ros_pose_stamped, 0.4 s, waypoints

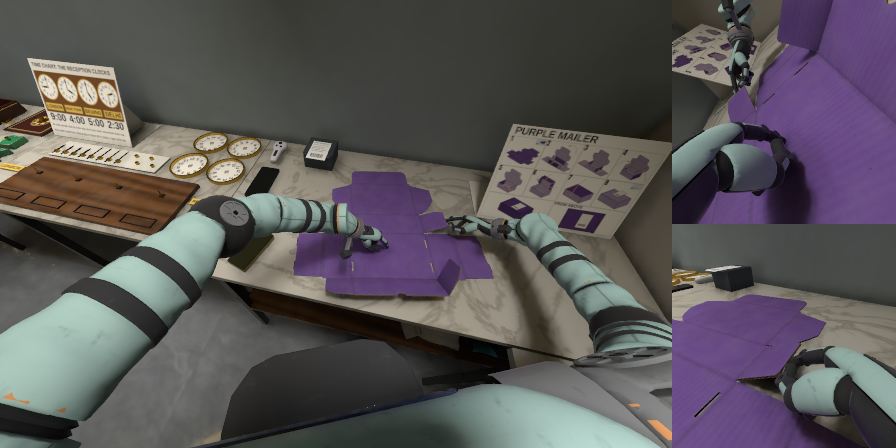R 434 -451 22, -4 71 -70, 99 -5 -10, 0, tips 27 65 80, 24 90 103, 4 34 54. L 439 -186 6, 2 -6 -100, -9 99 -6, 0, tips 28 -65 79, 24 -92 102, 5 -34 54. Base. Head -10 49. Camera 102 -13 615, 59 -11 -80, -17 -99 1
right_pose: {position: {x: 0.4345, y: -0.4509, z: 0.0223}, orientation: {x: -0.681, y: -0.623, z: -0.244, w: 0.297}}
right_gripper: {position: 0.0000}
right_thumb: {thumb_x: 0.0274, thumb_y: 0.0654, thumb_z: 0.0795}
right_index: {index_x: 0.0236, index_y: 0.0902, index_z: 0.1027}
right_middle: {middle_x: 0.0045, middle_y: 0.0337, middle_z: 0.0539}
left_pose: {position: {x: 0.4387, y: -0.1864, z: 0.0059}, orientation: {x: -0.046, y: 0.998, z: -0.030, w: 0.006}}
left_gripper: {position: 0.0000}
left_thumb: {thumb_x: 0.0277, thumb_y: -0.0654, thumb_z: 0.0791}
left_index: {index_x: 0.0243, index_y: -0.0920, index_z: 0.1021}
left_middle: {middle_x: 0.0045, middle_y: -0.0340, middle_z: 0.0539}
base: {forward: 0.0000, left: 0.0000, turn_left: 0.000}
head: {pan: -0.171, tilt: 0.858}

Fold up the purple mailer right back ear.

right_pose: {position: {x: 0.4459, y: -0.4043, z: 0.0523}, orientation: {x: -0.677, y: -0.694, z: -0.161, w: 0.184}}
right_thumb: {thumb_x: 0.0280, thumb_y: 0.0656, thumb_z: 0.0800}
right_index: {index_x: 0.0241, index_y: 0.0895, index_z: 0.1029}
right_middle: {middle_x: 0.0050, middle_y: 0.0343, middle_z: 0.0540}
left_pose: {position: {x: 0.4366, y: -0.1849, z: -0.0074}, orientation: {x: -0.046, y: 0.999, z: -0.001, w: 0.009}}
left_thumb: {thumb_x: 0.0277, thumb_y: -0.0653, thumb_z: 0.0790}
left_index: {index_x: 0.0224, index_y: -0.0799, index_z: 0.1056}
left_middle: {middle_x: 0.0045, middle_y: -0.0340, middle_z: 0.0538}
base: {forward: 0.0001, left: 0.0001, turn_left: 0.000}
